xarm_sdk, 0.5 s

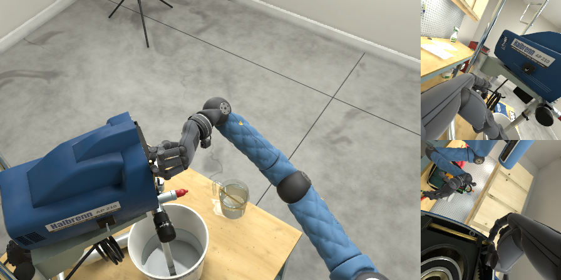R 613 -160 829, 62 78 -2, -75 61 24, 0, tips 17 36 107, 25 58 109, 6 44 75, -13 40 67. L 511 59 579, 39 -84 -39, -90 -44 5, 96, tips 17 13 122, 29 -106 123, 6 -107 125, -18 -107 121. Camera 151 213 1649, 37 -49 -79, -82 -57 -3
right.set_servo_cartesian([612.7, -160.2, 829.3, 94.7, 75.9, 145.9])
right.set_gripper_position(0)
right.move_thumb(17.3, 35.7, 107.3)
right.move_index(25.0, 58.4, 109.1)
right.move_middle(5.6, 43.7, 74.8)
right.move_ring(-13.1, 40.2, 66.6)
left.set_servo_cartesian([510.6, 58.9, 578.6, 173.2, -67.0, -57.8])
left.set_gripper_position(850)
left.move_thumb(16.9, 12.6, 122.0)
left.move_index(29.1, -106.0, 123.5)
left.move_middle(5.6, -106.9, 124.6)
left.move_ring(-18.0, -107.0, 121.0)

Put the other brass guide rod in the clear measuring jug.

right.set_servo_cartesian([613.8, -160.5, 828.5, 94.8, 75.9, 145.9])
right.set_gripper_position(5)
right.move_thumb(17.3, 41.7, 107.7)
right.move_index(25.1, 60.5, 108.7)
right.move_middle(5.6, 43.7, 74.9)
right.move_ring(-13.4, 40.6, 66.0)
left.set_servo_cartesian([511.0, 58.5, 578.4, 173.3, -67.1, -57.7])
